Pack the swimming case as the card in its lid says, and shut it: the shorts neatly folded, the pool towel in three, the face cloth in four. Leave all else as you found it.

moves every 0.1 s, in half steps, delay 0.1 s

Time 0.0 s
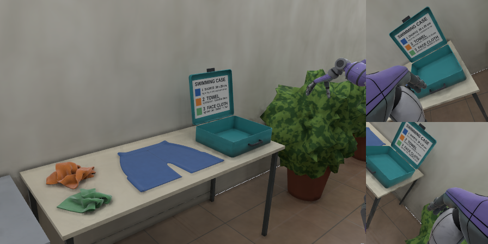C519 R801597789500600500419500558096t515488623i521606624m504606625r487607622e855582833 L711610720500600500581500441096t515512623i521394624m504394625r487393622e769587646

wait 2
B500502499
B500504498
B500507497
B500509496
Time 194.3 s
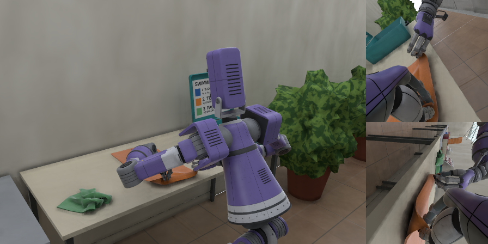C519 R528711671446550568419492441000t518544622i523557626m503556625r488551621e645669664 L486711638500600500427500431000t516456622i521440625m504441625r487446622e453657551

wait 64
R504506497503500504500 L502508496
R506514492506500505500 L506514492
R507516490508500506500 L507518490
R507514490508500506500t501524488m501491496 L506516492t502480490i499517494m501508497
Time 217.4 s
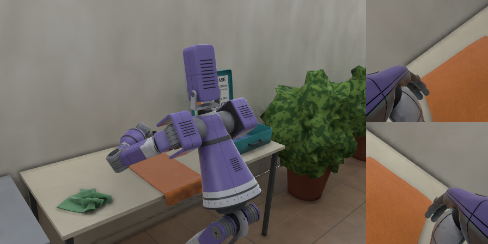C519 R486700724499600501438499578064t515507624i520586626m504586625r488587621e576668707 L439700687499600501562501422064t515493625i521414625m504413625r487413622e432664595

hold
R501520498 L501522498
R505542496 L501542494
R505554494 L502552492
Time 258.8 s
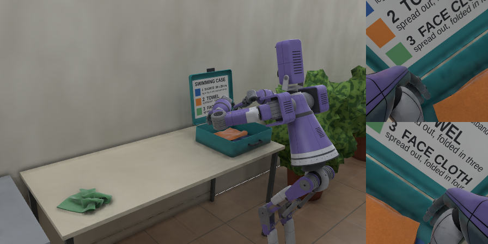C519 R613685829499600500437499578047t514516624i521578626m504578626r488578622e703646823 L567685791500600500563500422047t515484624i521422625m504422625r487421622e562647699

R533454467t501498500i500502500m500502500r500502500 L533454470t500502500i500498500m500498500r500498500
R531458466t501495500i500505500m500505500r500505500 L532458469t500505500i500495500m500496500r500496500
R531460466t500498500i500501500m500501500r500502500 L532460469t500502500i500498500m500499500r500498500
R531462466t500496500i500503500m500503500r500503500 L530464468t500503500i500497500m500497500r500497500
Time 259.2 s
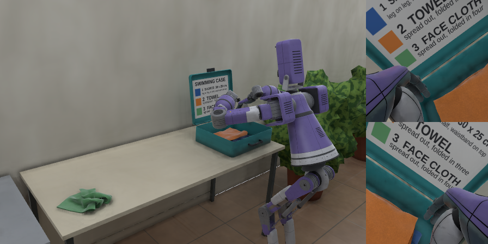C519 R620675821499600500437499578056t515512624i521582626m504582626r487583622e707642825 L574675784500600500563500422056t515488624i521418625m504418625r487417622e561643696

R532462469t500498500 L531462466e495478488
R532464469t500497500i500503500m500503500r500503500 L533462467t501503500i500498500m500497500r500498500e494476490
R530466468 L531466471
R519478481t500499500 L519478481
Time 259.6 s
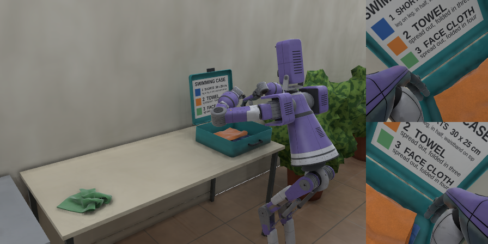C519 R627667814499600500437499578061t515509624i521585626m504585625r487585622e710638825 L581667777500600500563500422061t515491624i521415625m504415625r487415622e560639694

R505492494
hold
hold
hold
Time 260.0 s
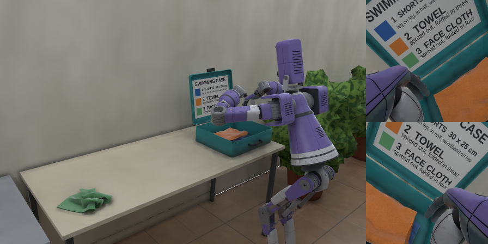C519 R629665813500600500437500578062t515508624i521585626m504586625r487586622e710637826 L582665775500600500563500422062t515492624i521415625m504414625r487414621e560638693

hold
B500502500
R500500500 B500503500
B500505500
B500506500
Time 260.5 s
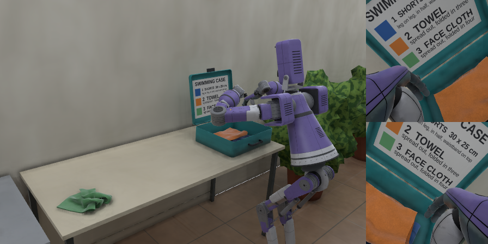C519 R628665812500600500437500578062t515508624i521585626m504586625r487586622e710637825 L581665774500600500563499422062t515492624i521415625m504414625r487414621e559638693

B500507500
B500508500
B500509500
B500511500
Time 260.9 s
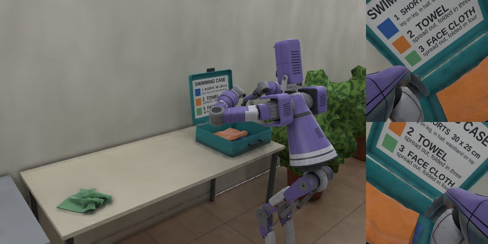C519 R626665810500600500437500578062t515508624i521585626m504586625r487586622e707637824 L579665773500600500563499422062t515492624i521415625m504414625r487414621e557638691

B499512500
B499513500
B500515500
B500516500
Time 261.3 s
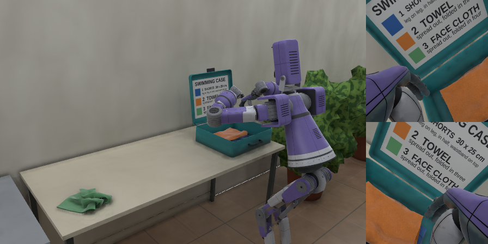C519 R622665807500600500437500578062t515508624i521585626m504586625r487586622e704637820 L575665769500600500563499422062t515492624i521415625m504414625r487414621e553638688

B500517500
B500518500
B500519500
B499520500
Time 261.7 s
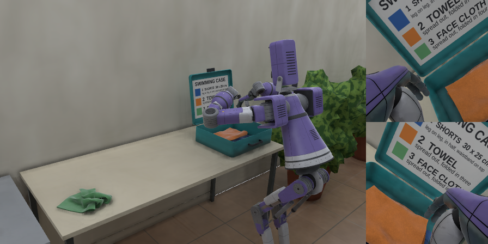C519 R616665802500600500437500578062t515508624i521585626m504586625r487586622e698637816 L569665764500600500563499422062t515492624i521415625m504414625r487414621e548638683

L500500500 B499522500
B500523500
B500524501
B499524501
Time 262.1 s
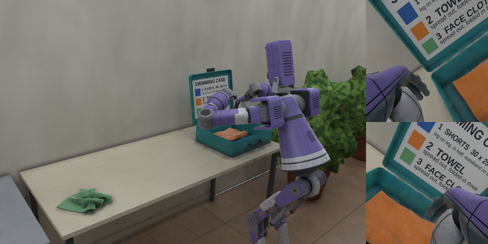C519 R608665796500600500437500578062t515508624i521585626m504586625r487586622e691637810 L561665758500600500563500422062t515492624i521415625m504414625r487414621e540638677

B499525500
B500527500
B500528500
B499529500
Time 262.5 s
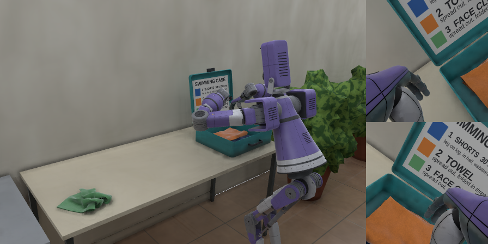C519 R599665789500600500437500578062t515508624i521585626m504586625r487586622e682637803 L553665751500600500563500423062t515492624i521415625m504414625r487414621e532638670

B499530500
B500530500
B500531500
B499533500
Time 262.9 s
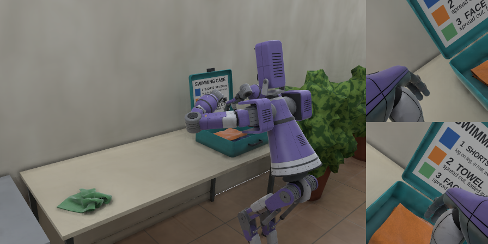C519 R589665781500600500437500578062t515508624i521585626m504586625r487586622e672637795 L543665743500600500563500423062t515492624i521415625m504414625r487414621e522638662

B499533500
B499533500
B500535500
B500535500
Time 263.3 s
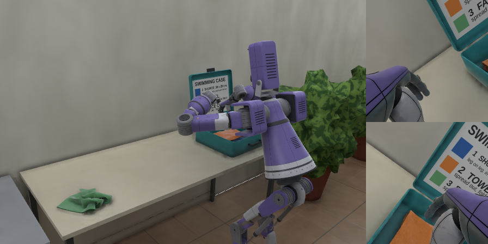C519 R578665771500600500437500578062t515508624i521585626m504586625r487586622e661637786 L532665734500600500563499423062t515492624i521415625m504414625r487414621e511638653

B499536501
B499537501
B499538500
B499539500
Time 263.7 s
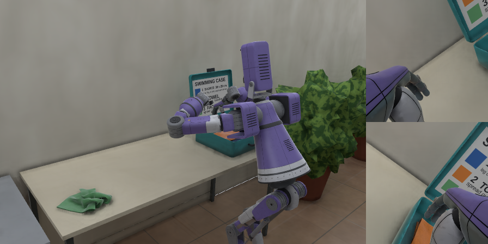C519 R566665761500600500437500577062t515508624i521585626m504586625r487586622e649637776 L520665724500600500563500423062t515492624i521415625m504414625r487414621e499638643

B499539500
B500538500
B500539500
B499540500
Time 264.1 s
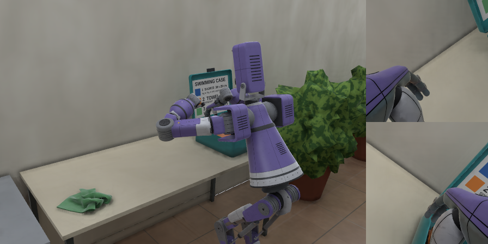C519 R553665751500600500437500577062t515508624i521585626m504586625r487586622e636637765 L506665713500600500563499423062t515492624i521415625m504414625r487414621e486638633

B499541500
B499541500
B499541501
B499542501
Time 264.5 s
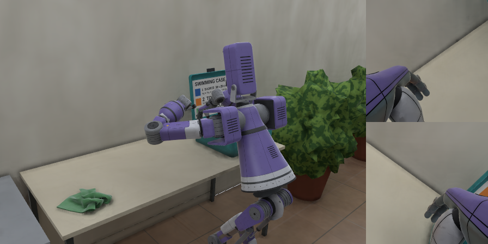C519 R539665740500600500437500577062t515508624i521585626m504586625r487586622e623637754 L493665702500600500563499423062t515492624i521415625m504414625r487414621e473638622

B500542500
B500541500
B499541500
B499542500
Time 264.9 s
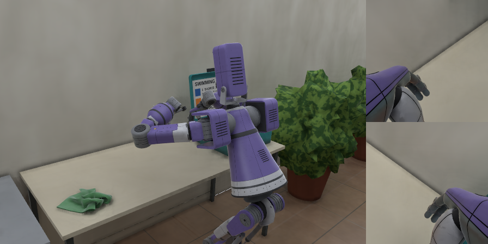C519 R525665728500600500437500577062t515508624i521585626m504586625r487586622e608637743 L479665690500600500563499423062t515492624i521415625m504414625r487414621e459638610

B499541500
B499542500
B499541500
B500542500
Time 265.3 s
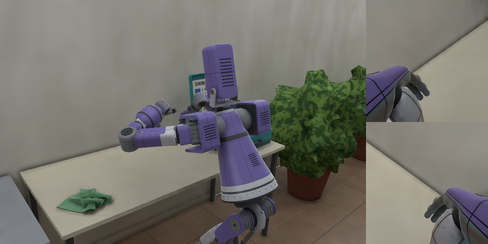C519 R511665717500600500437500577062t515508624i521585626m504586625r487586622e594637731 L465665679500600500563499423062t515492624i521415625m504414625r487414621e445638598

B500542500
B499542501
B499541501
B499542500
